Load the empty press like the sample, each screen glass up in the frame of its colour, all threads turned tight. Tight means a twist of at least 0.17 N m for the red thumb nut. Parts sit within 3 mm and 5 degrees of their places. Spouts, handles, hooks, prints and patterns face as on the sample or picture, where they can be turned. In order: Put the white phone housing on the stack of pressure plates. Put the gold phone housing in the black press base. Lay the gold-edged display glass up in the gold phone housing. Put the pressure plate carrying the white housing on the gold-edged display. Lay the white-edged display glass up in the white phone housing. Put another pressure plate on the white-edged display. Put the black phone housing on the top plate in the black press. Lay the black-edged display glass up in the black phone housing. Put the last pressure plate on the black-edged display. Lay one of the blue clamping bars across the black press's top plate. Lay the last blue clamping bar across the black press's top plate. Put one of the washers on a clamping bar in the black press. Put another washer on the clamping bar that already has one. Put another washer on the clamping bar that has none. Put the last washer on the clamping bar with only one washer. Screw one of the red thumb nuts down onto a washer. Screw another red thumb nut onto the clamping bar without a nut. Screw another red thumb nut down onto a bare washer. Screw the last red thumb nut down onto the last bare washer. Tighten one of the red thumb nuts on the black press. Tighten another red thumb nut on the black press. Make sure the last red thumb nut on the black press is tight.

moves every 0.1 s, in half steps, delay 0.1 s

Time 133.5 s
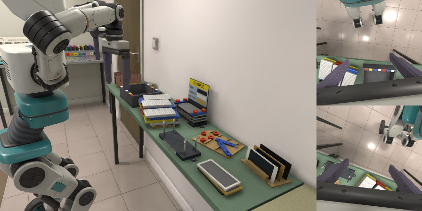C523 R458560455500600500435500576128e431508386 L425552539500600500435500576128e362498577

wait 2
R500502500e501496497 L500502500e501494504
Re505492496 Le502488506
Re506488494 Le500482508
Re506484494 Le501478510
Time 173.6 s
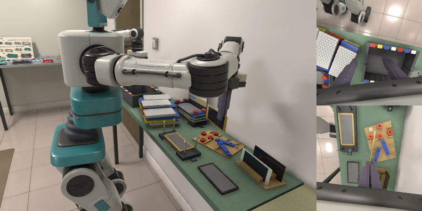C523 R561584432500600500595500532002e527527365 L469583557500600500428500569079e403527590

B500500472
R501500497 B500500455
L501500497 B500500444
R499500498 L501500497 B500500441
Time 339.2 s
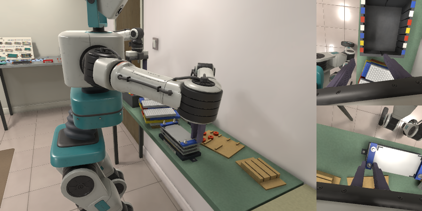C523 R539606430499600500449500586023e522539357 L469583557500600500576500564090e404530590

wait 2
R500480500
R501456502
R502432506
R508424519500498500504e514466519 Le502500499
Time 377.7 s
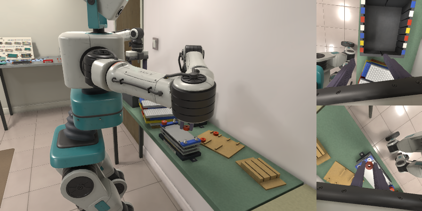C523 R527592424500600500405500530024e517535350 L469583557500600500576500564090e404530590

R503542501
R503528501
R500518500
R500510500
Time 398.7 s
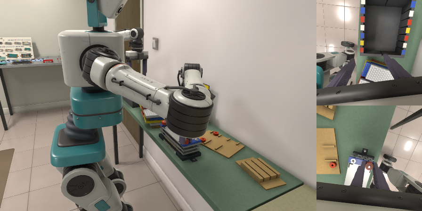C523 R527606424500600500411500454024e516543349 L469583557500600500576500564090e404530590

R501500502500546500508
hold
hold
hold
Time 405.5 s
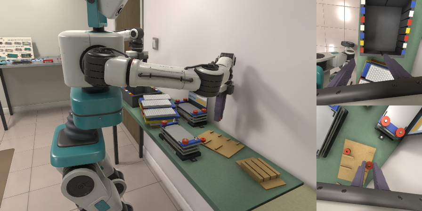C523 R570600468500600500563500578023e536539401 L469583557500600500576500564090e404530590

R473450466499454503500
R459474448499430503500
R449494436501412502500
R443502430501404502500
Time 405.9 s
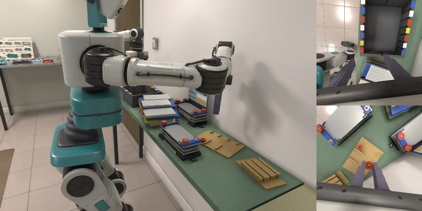C523 R563590460500600500527500596023e536534393 L469583557500600500576500564090e404530590

R440502428499402503500
R442502428498402501500
R443502430499402503500
R443502430499402503500
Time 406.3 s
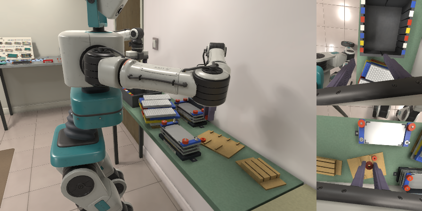C523 R551590444501600500455500589023e531535374 L469583557500600500576500564090e404530590

R443502432499406503500
R454502445499424503500
R467502462498446501500
R484500482500470500500
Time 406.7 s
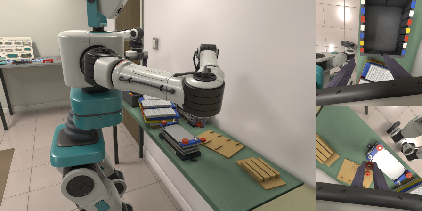C523 R540591431500600500411500546023e524536359 L469583557500600500576500565090e404530590

R496500495
hold
hold
R501524502
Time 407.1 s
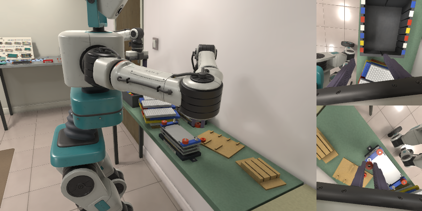C523 R539591429500600500408500538023e523536357 L469583557500600500576500564090e404530590

R501546502
R501550502
R501540502500502500500
R500528500
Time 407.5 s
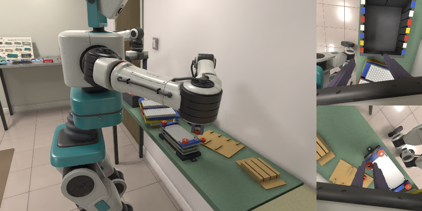C523 R539599430500600500408500539023e522539357 L469583557500600500576500564090e404530590

R500520500
hold
hold
hold
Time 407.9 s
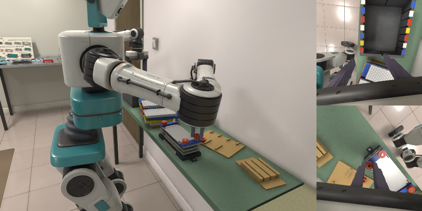C523 R539603430500600500408500539023e522540357 L469583557500600500576500564090e404530590

R500504500
R500508500
R500512500
R500510500500504500500
R500506500500532500500
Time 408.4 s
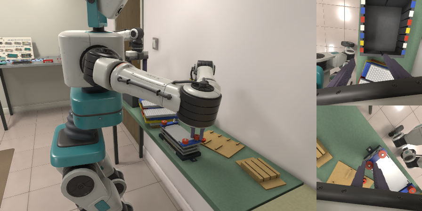C523 R539604430500600500408500539023e522541357 L469583557500600500576500564090e404530590

R500504500500564500500
R500504500500592500500e500496500
R500504500500608500500
R500504500500616500500
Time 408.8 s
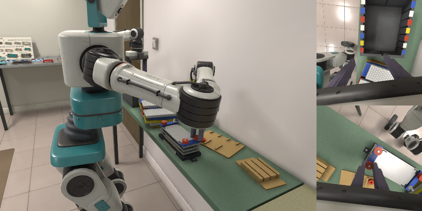C523 R539605430500600500432500574023e522541357 L469583557500600500576500564090e404530590

R500504500500618500500
R500504500500618500500
R500504500500618500500
R500504500500620500500
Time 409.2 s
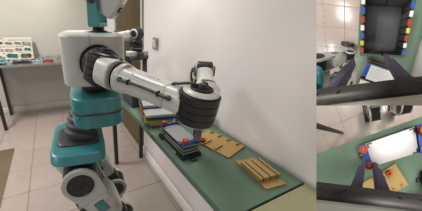C523 R539605430500600500512500599023e522542356 L469583557500600500576500564090e404530590

R500504500500620500500
R500504500500618500500e501500502
R500504500500618500500
R500504500500618500500
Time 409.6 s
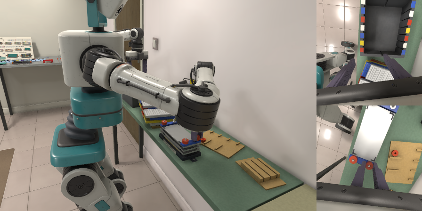C523 R539605430500600501584500553023e521543356 L469583557500600500576500564090e404530590

R500504500500618500500
R500504500500618500500
R500504500500618500500
R500504500500618500500
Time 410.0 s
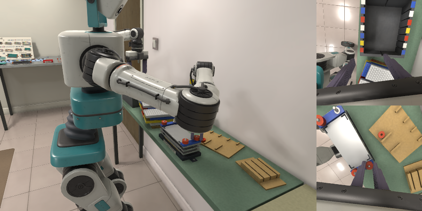C523 R539605430500600501595500469023e521544356 L469583557500600500576500565090e404530590

R500504500500618500500e501500502
R500504500500620500500
R502504499500620500500
R502504499500618500500
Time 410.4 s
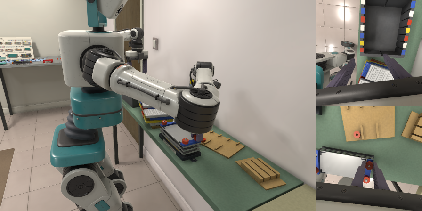C523 R539605430500600500537500407023e521544357 L469583557500600500576500564090e404530590

R502504499500618500500
R502504499500618500500
R502504499500620500500e501502502
R502504499500620500500
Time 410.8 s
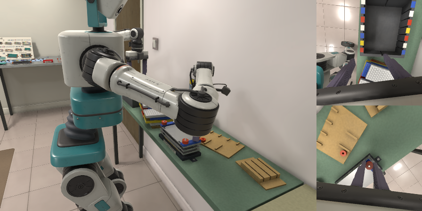C523 R539605430500600500452500412023e521546357 L469583557500600500576500564090e404530590

R502504499500616500510
R502504499500602500508
R500504500500580500500
R500504500500542500500
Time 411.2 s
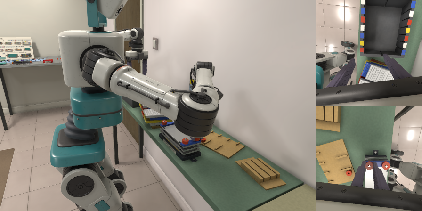C523 R539605430500600500403500476023e521547357 L469583557500600500576500564090e404530590

R500502500500502500500
R500498500500464500500
R500498500500434500500
R500500500500408500500
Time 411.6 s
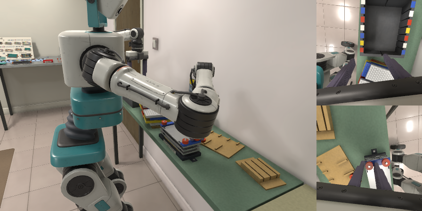C523 R539605430500600500402500482031e521547357 L469583557500600500576500564090e404530590

R500500500500392500500e502488499
R500500500500386500500
R500500500500384500500
R500500500501384502500
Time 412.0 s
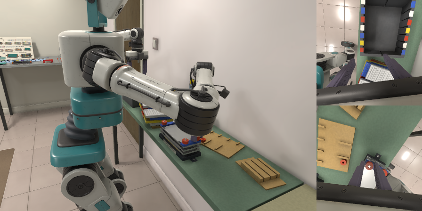C523 R539605430500600500441500419031e521546357 L469583557500600500576500564090e404530590

R500500500500384500500
R502500499500384500500
R502500499500384500500
R500500500500384500500
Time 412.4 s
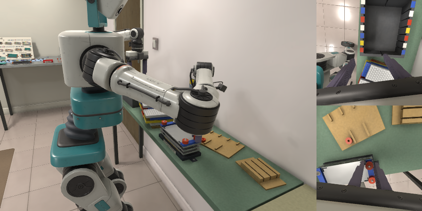C523 R539605430500600500524500403031e521545357 L469583557500600500576500564090e404530590

R500500500502384499500e499488498
R500500500501384502500
R500500500501384502500
R500500500500384500500
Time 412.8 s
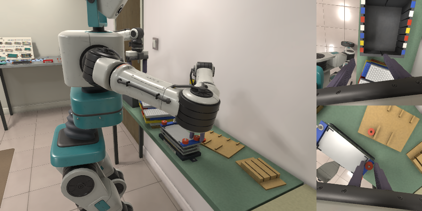C523 R539605430500600500590500456031e521543357 L469583557500600500576500564090e404530590

R500500500500384500500
R500500500500384500500
R500500500500384500500
R500500500500384500500
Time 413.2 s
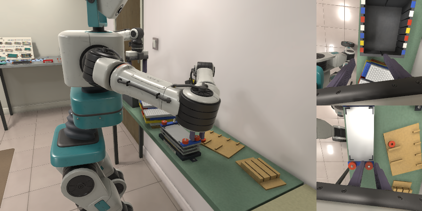C523 R539605430500600500592500540031e522543357 L469583557500600500576500564090e404530590

R500500500501384502500
R500500500501384502500e502488499
R500500500500384500500
R500498500500384500500
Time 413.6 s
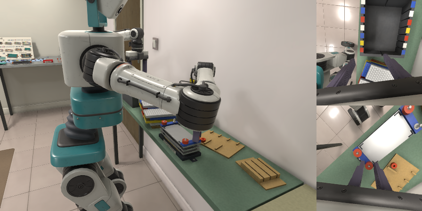C523 R539605430499600500528500596031e522542357 L469583557500600500576500564090e404530590

R500500500500384500500
R500500500500384500500
R500500500500386500500
R500500500500400500500
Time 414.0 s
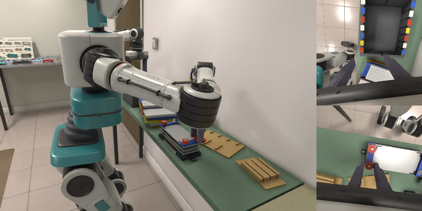C523 R539605430500600500445500584031e522541357 L469583557500600500576500564090e404530590

R500500500500420500489
R500500500500450500500
R500500500500478500500
hold
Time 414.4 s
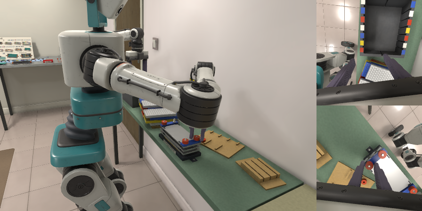C523 R539605430500600500408500538024e522541357 L469583557500600500576500564090e404530590

hold
R500500500500500500494
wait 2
R500500500500532500500
R500500500500568500500
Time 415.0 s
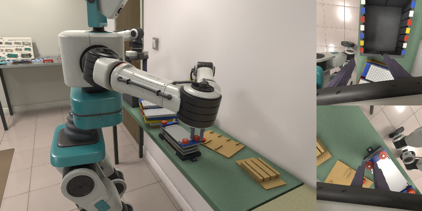C523 R539605430500600500408500538024e522541357 L469583557500600500576500564090e404530590

R500500500500594500500e500496500
R500500500500608500500
R500500500500616500500
R500500500500618500500
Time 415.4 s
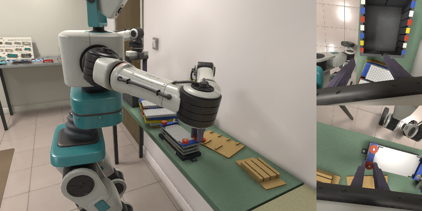C523 R539605430499600500456500590024e522541357 L469583557500600500576500564090e404530590

R500500500498618501500
R500500500498618501500
R500500500498618501500
R500500500498618501500e500500500
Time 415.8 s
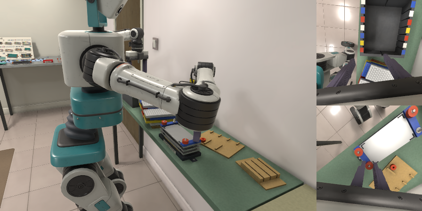C523 R539605430500600501542500591024e521542356 L469583557500600500576500564090e404530590

R501500502498618501500
R501500502498618501500
R501500502498618501500
R501500502498618501500
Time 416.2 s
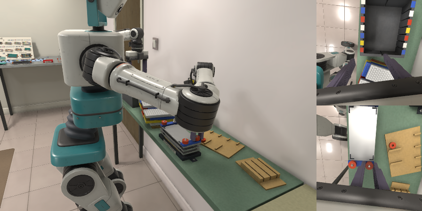C523 R539605430500600501597500525024e521543356 L469583557500600500576500564090e403529590

R501500502498618501500e503502501
R501500502500618500500
R501500502500618500500
R503500501500618500500
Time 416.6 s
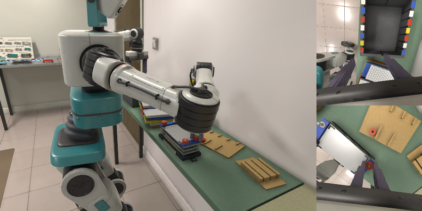C523 R539605430500600500580500441024e521544356 L469583557500600500576500564090e404530590

R503500501500618500500
R503500501500618500500e503498503
R503500501500618500500
R503500501500618500500
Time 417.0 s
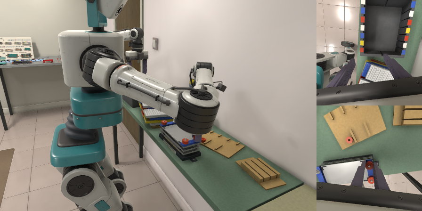C523 R539605430500600500505500400024e521545357 L469583557500600500576500564090e404530590

R502500499500618500500
R502500499500618500500
R502500499500618500500
R502500499500616500510
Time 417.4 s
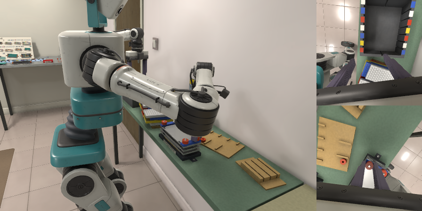C523 R539605430500600500426500433024e521546357 L469583557500600500576500565090e404530590

R502500499500602500507
R502500499500580500500
R502500499500542500500
R500500500500502500500
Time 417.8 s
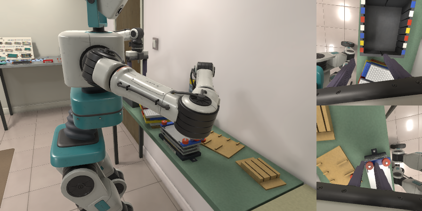C523 R539605430500600500400500494031e521548357 L469583557500600500576500564090e404530590

R498500501500462500500e503488501
R498500501500432500500
R500500500500408500500
R500500500500392500500
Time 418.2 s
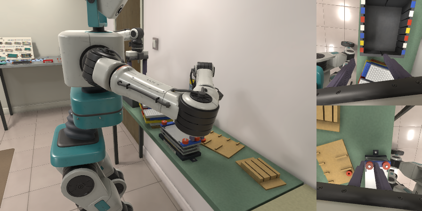C523 R539606430500600500408500460031e521546357 L469583557500600500576500564090e404530590

R500500500500386500500
R500500500500384500500
R500500500500384500500
R500500500500384500500
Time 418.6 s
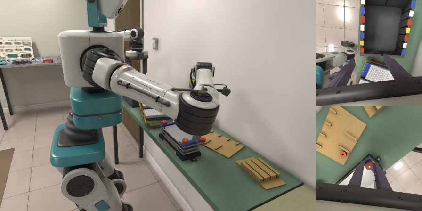C523 R539605430500600500470500405031e521546357 L469583557500600500576500564090e404530590

R500500500500384500500
R500500500500384500500
R500500500501384502500e501486497
R500500500501384502500
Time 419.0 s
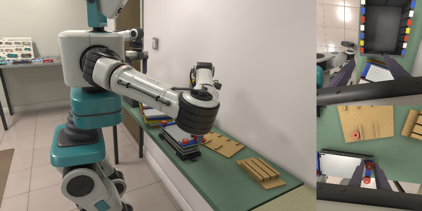C523 R539606430500600500553500415031e521545357 L469583557500600500576500564090e404530590

R502500499500384500500
R500500500500384500500
R500500500500384500500
R500500500500384500500
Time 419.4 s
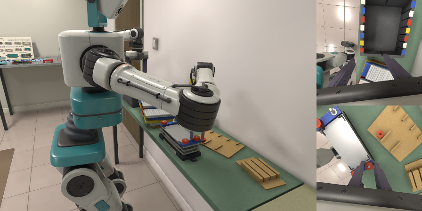C523 R539605430500600500599500486031e522543357 L469583557500600500576500564090e404530590

R500500500501384502500
R500500500501384502500
R500500500500384500500
R500500500500384500500
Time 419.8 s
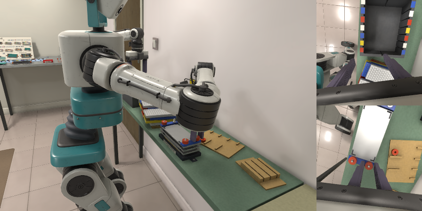C523 R539605430500600500574500567031e522543357 L469583557500600500576500564090e404530590

R500500500500384500500e501488497
R500500500501384502500
R499498498501384502500
R500500500500384500500
